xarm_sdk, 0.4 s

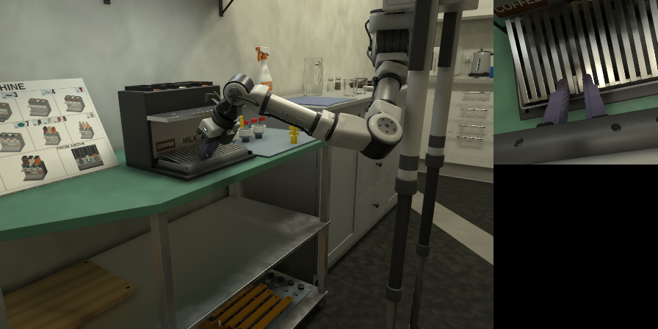R 577 467 855, 59 -2 -81, -1 -100 1, 20. Base. Camera -147 1172 1103, 61 -74 -27, -78 -63 -3
arm.set_servo_cartesian([577.3, 467.3, 855.1, 179.0, -36.4, 0.1])
arm.set_gripper_position(151)
base.move(0.0, 0.0, 0.0)

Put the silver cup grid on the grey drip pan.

arm.set_servo_cartesian([575.7, 467.7, 857.9, 179.4, -44.4, 0.8])
base.move(-0.1, 0.1, 0.0)
